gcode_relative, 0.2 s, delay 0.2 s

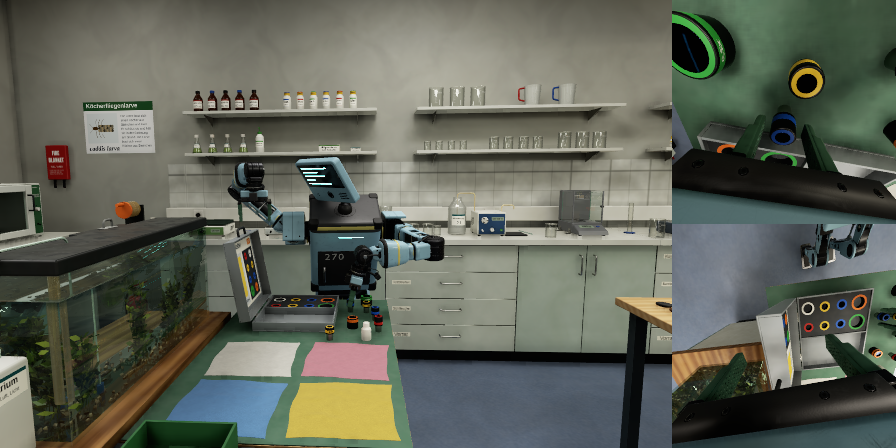R 319 -400 385, 0 0 -100, 0 100 0, 110. L 442 0 42, -2 -26 -96, 99 -11 1, 51. Base. Camera 2184 -128 579, -99 4 -12, 4 100 -1

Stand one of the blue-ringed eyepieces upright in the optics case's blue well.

T2 G91 G1 X0.0 Y0.0 Z0.0 A0.0 B0.0 C0.0 S22.8
